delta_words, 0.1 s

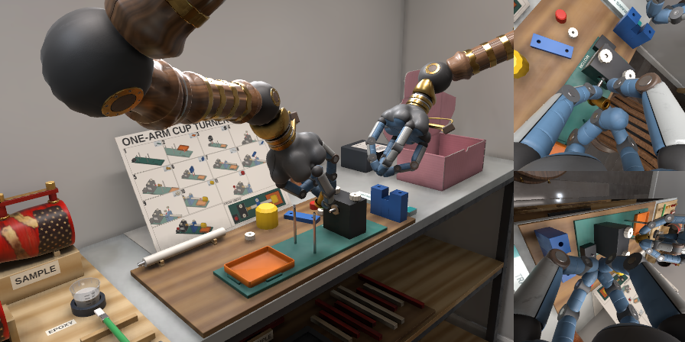R 285 371 1069, -57 71 -42, -82 -50 27, 4, tips 0 -14 173, 10 -1 173, -2 10 173, -12 -3 173. L 122 382 951, 46 81 36, 70 -58 41, 0, tips 0 30 179, 9 3 178, 0 26 114, -22 -11 179. Base. Camera 515, -2 32 95, 100 5 0

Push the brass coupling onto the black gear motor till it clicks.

R right 0 open 39t500483505i522499506m499522506r481499506 L left 1 up 7 tipaway 8 cw 12 tipleft 4t500500500i492499495m500500500r508502497 B500500500
